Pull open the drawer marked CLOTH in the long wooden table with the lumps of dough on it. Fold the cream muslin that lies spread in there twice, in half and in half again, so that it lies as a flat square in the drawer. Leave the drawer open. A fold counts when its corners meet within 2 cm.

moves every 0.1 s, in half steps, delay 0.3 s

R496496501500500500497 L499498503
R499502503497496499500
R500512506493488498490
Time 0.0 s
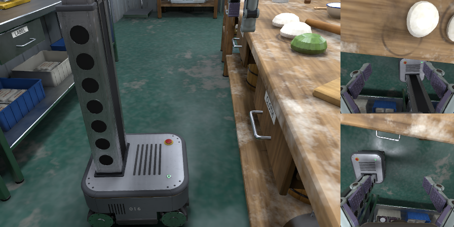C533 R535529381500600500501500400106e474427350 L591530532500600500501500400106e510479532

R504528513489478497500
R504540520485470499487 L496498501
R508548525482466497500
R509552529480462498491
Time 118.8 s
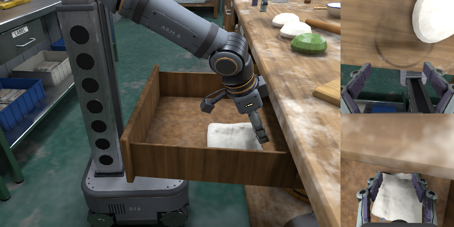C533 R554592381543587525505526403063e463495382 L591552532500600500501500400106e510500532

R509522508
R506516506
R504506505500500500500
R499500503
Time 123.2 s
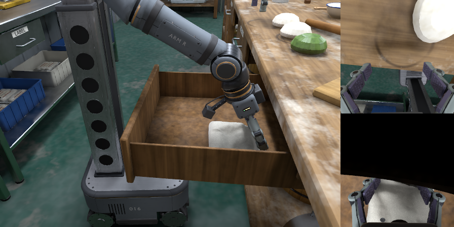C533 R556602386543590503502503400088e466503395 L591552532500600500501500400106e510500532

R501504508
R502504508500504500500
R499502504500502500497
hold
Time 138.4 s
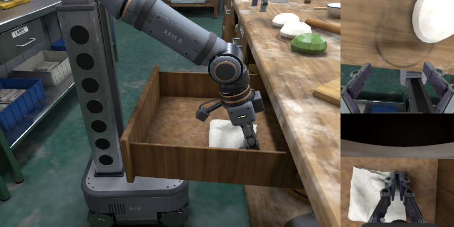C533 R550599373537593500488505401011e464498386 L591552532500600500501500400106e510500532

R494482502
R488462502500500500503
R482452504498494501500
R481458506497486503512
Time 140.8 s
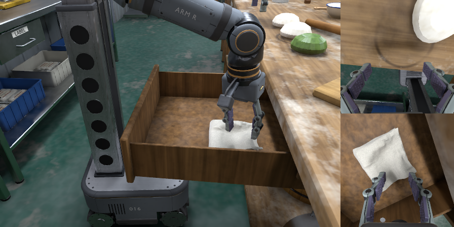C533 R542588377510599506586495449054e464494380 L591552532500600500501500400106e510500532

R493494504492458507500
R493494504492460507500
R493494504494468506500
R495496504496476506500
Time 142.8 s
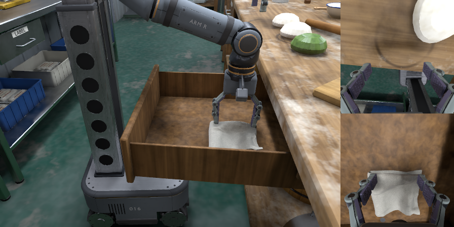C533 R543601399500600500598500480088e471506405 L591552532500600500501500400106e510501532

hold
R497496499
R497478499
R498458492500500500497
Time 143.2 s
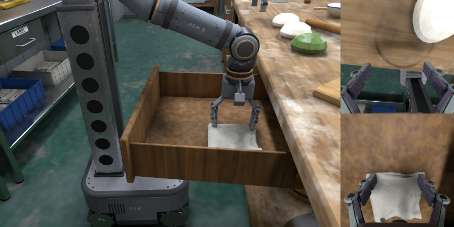C533 R543602399501600500598499480088e471506405 L591552532500600500501500400106e510500532

R497450465500496500496
R495456430500494500500
R494468403501492502500
R496474394500492500500
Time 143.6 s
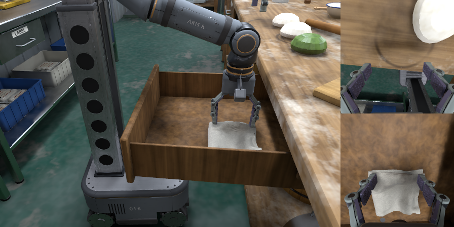C533 R543596396501600499598499481084e469505402 L591552533500600500501500400106e510500532

R496482409500492500500
R495486432500494500500
R496492461
hold
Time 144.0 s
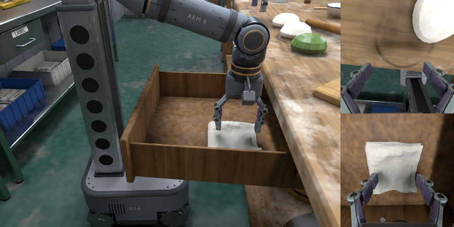C533 R542592379500600500599500486084e469500389 L591552532500600500501500400106e510500532

hold
hold
R496518495500500500506
R494538487500498500500
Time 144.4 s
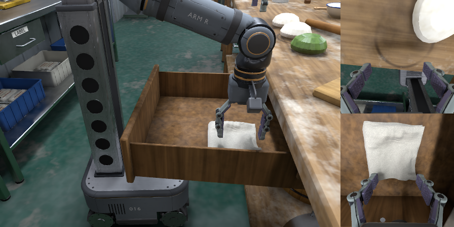C533 R542591375500600500599500487084e469498385 L591552532500600500501500400106e510500532

R488552489
R484548495
R485536500
R490522501
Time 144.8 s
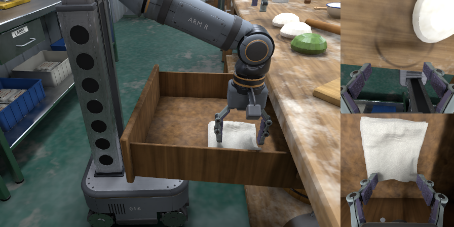C533 R541598373500600500599500488090e471499387 L591552532500600500501500400106e510500532

R494510502
R496504501
hold
R498496501
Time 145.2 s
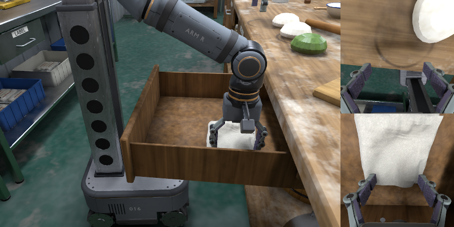C533 R539602373500600500599500488090e473501389 L591552532500600500501500400106e510500532

R498476501
R497454505500500500495
R495432518
R494422533500500500495
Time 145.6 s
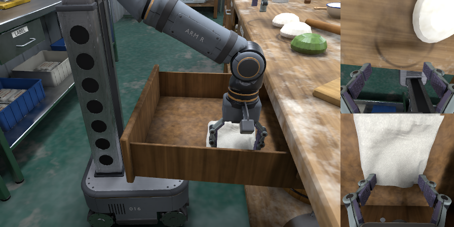C533 R539600373500600500599500488090e472500389 L591552532500600500501500400106e510501532

R493428538
R494442535
R497466522
hold
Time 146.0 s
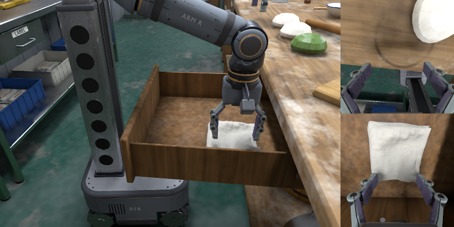C533 R538589378500600500599499488084e465497384 L591552532500600500501500400106e510500532

hold
hold
R500498500502508499497
R502498499503516497491
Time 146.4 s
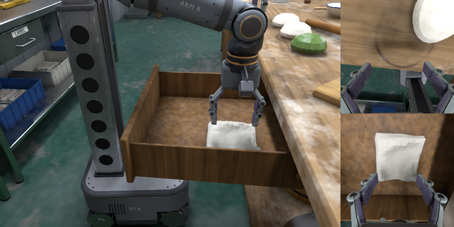C533 R538585380500600500599500488084e463496383 L591552532500600500501500400106e510500532

R504498499503528495500
R506500498504536494492
R506500498504540494500
R506500498506542494493
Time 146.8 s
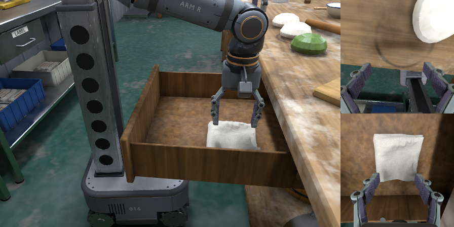C533 R539585380502600501598499479075e463496383 L591552532500600500501500400106e510500532

R506500498506542492500
R505500496504542492493
R506500498504542492500
R508500498506542494493
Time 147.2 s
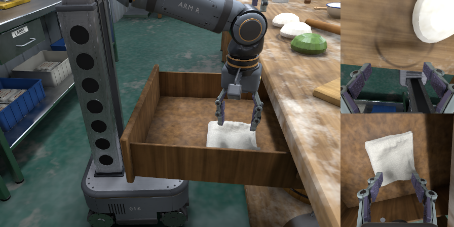C533 R540586379507600504588496452062e463495382 L591552532500600500501500400106e510500532

R508500498506542494500
R507500496506542492492
R506500498504542492500
R506500498504542492493
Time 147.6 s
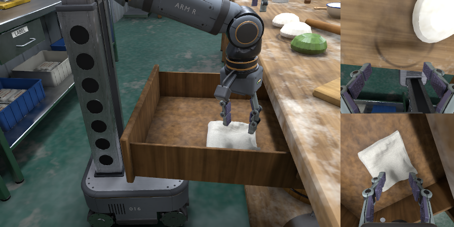C533 R542586379511599504574495433052e462494381 L591552532500600500501500400106e510500532

R506500498506542494500
R505502496506542494493
R507502496506542494500
R508500498504544492493
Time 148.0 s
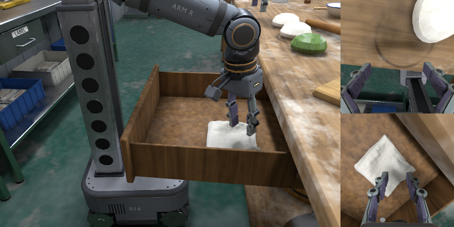C533 R543587378516599504554494416040e461494381 L591552532500600500501500400106e510500532

R508500498504544492500
R506500498504542492493
R506500498506542492500
R505500496506542494493
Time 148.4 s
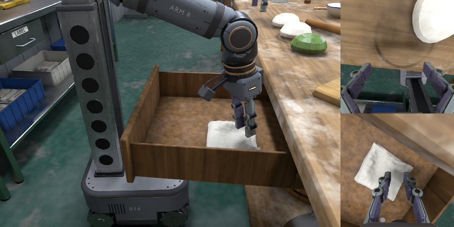C533 R545587377521598502530495405028e460494381 L591552532500600500501500400106e510500532

R507500496506540494500
R505500496504538494497
R506500498503532495500
R502498499503524495500
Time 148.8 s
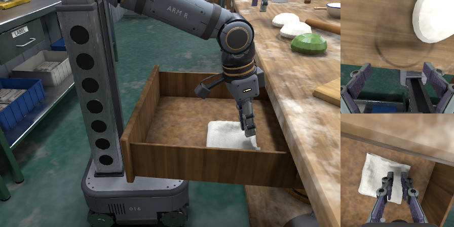C533 R546588376526597499501499400015e460494382 L591552532500600500501500400106e510500532

hold
R498498501
hold
hold
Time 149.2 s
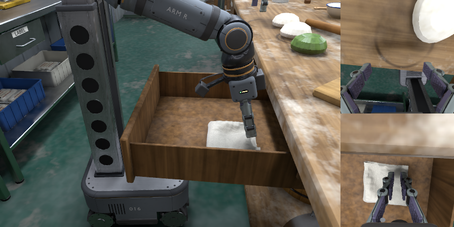C533 R547588376528596497488500401014e459494382 L591552532500600500501500400106e510500532

R511510509498500494500
R522524516496500489500
R529536520498500486500
R526538517496500489500
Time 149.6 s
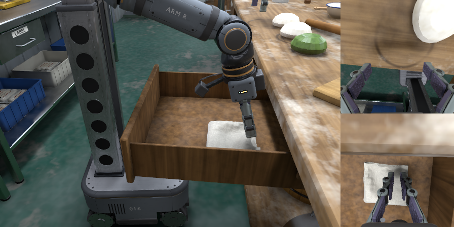C533 R547588376528596497488500401014e459495383 L591552532500600500501500400106e510500532

R518536509
R510530505
R504524501
R501518502500500500504
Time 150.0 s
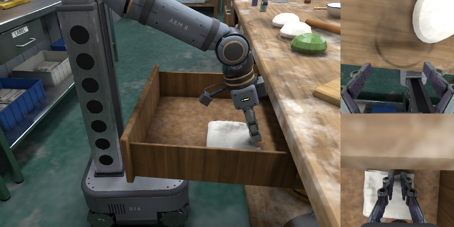C533 R552595379535594495487499401014e463500390 L591552532500600500501500400106e510500532

R499510498
R497504497500498500509
R496502495
R498502492500498500505
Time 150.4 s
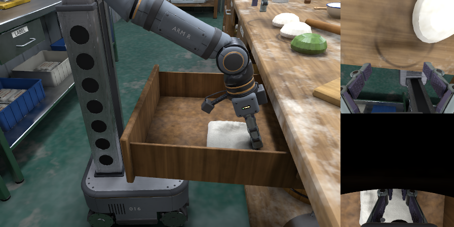C533 R553599379535593495487499401019e465501392 L591552532500600500501500400106e510500532

R497502490
R497502490500500500506
R496502493
R496502493500500500506
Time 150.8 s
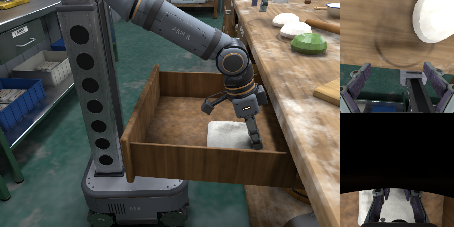C533 R553599378535593496489500401027e466501392 L591552532500600500501500400106e510500532

R496502493
R498502492500500500505
R497502490
R497502490502502499504
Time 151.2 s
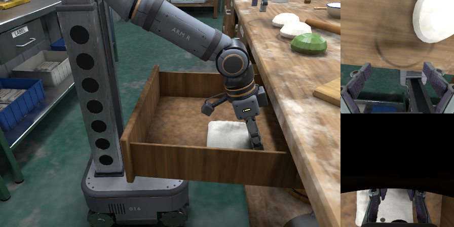C533 R553599377536593496489500401039e466501391 L591552532500600500501500400106e510500532

R495504491
hold
R496502495
hold
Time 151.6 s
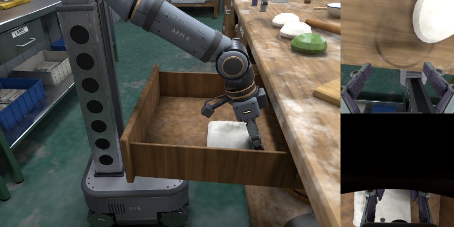C533 R553599376536593497488501401046e466500390 L591552532500600500501500400106e510500532

hold
hold
hold
hold
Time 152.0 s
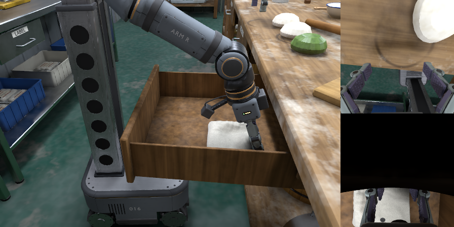C533 R553599375536593497488501401047e466500390 L591552532500600500501500400106e510500532

hold
R497504499500500500500
R497502499503500501500
R496486499
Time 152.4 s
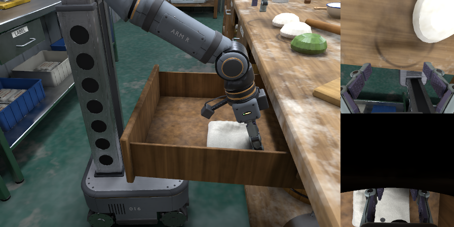C533 R553599375536593497488501401047e466500390 L591552532500600500501500400106e510500532

R492468501501500502506
R485450505499500504500
R475440508499500509524
R459434517499500517500
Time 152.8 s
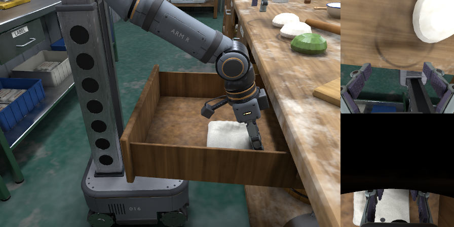C533 R552597375535594498488503401047e465499388 L591552532500600500501500400106e510500532

R449432525500500525523
R449442525500500527500
R460454519499500523500
R476474512
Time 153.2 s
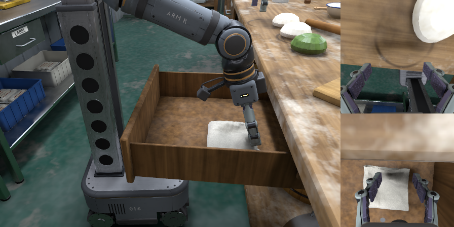C533 R545585378525597497488501401080e459494382 L591552532500600500501500400106e510500532

R489486506500500506500
hold
hold
hold
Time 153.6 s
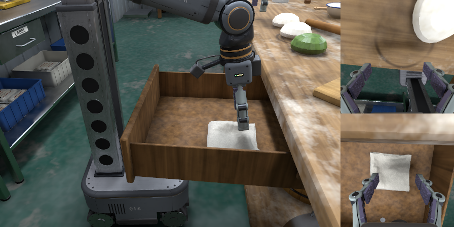C533 R541581380517598497487499401080e457491379 L591552532500600500501500400106e510500532

R509516501501500502474
R520534502501500502460
R528552504501500504460
R531558505501500504460
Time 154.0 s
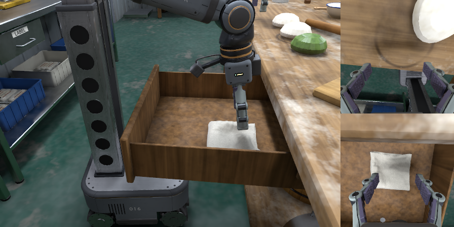C533 R542581380517599497487499401080e458492379 L591552532500600500501500400106e510500532

R525556505501500504460
R516548503501500502460
R507538502500500500466
R503532501
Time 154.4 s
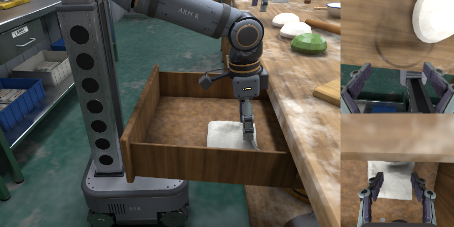C533 R547591380514599499487500401048e466499388 L591552532500600500501500400106e510500532

R500524500
R498518501498500501505
R497510499
R499504496500498500510
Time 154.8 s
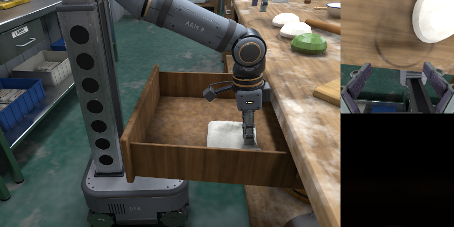C533 R548598380514599499488501401014e470502392 L591552532500600500501500400106e510501532

R498500492
R499500492500496500508
R499500490
R498500492500498500508
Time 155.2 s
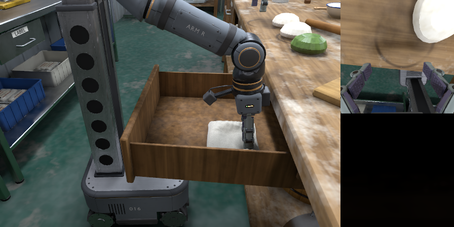C533 R548600380513599499488500401024e471502392 L591552532500600500501500400106e510500532

R497500490
R498502492500498500506
R498502492502498499500
R498502492502498499504
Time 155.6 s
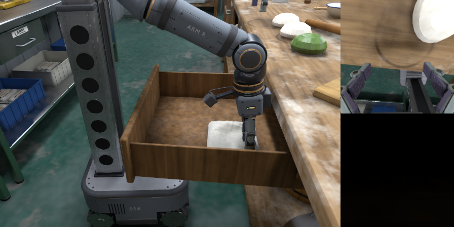C533 R548600378513599499490500401038e472501391 L591552532500600500501500400106e510500532

R498502492502500499500
R498502492502500499500
R498504494
R497502497
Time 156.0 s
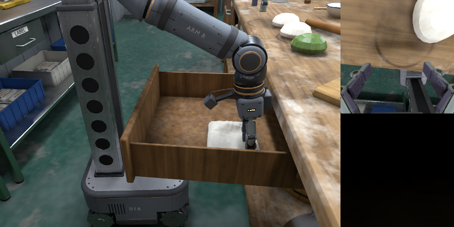C533 R548600377514599501491502400044e472501390 L591552532500600500501500400106e510500532

R496486499500500500500
R496468499500500500504
R492450501
R487440504499502498525
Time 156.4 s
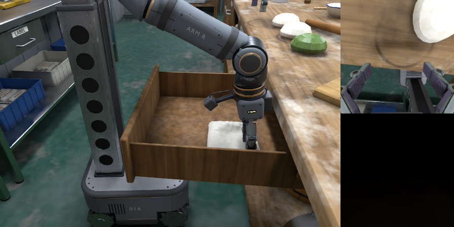C533 R548600376514599501491503400045e472501390 L591552532500600500501500400106e510500532

R475434512497504497500
R466430519496504495523
R467438521496504495500
R472450517
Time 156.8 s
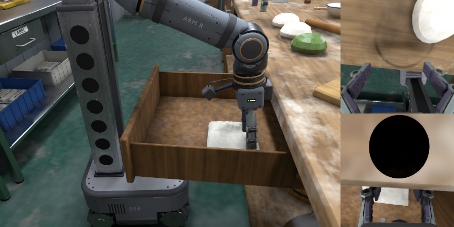C533 R546590377515599501489502401069e465497384 L591552532500600500501500400106e510500532

R485470511499502498500
hold
hold
hold
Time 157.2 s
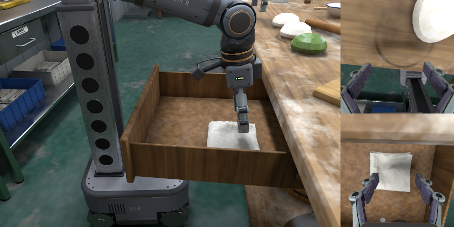C533 R541581380517599498488500401080e457491379 L591552532500600500501500400106e510500532

hold
R490478503499500503503
R485456505500500506510
R477428507500500513500
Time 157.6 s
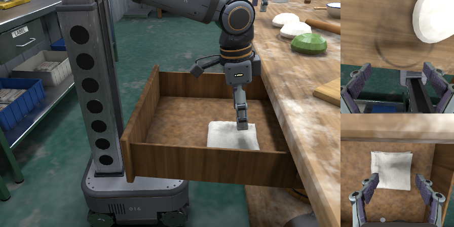C533 R541581380517599498487501401080e457491378 L591552532500600500501500400106e510500532

R473412509501500516511
R470402510502500518500
R470404510502500518505
R471422509503500516500
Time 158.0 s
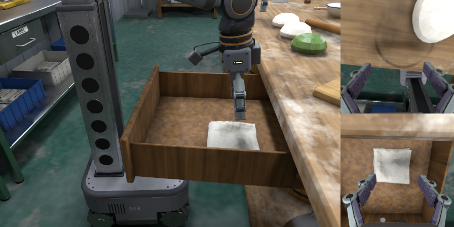C533 R538570381511599498487500401095e457483370 L591552532500600500501500400106e510500532

R477442507502500514500
R487466504
hold
hold
